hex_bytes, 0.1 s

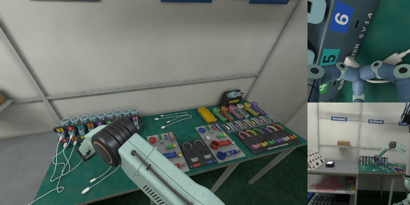R -353 702 506, -13 68 72, 2 72 -69, 0, tips 0 -6 131, 8 4 133, -8 4 133. Base. Camera 731, 0 59 81, 100 0 0

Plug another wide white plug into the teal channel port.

8027F780A800800800FFF8008008007F37FB7F98077FB7F3800800800
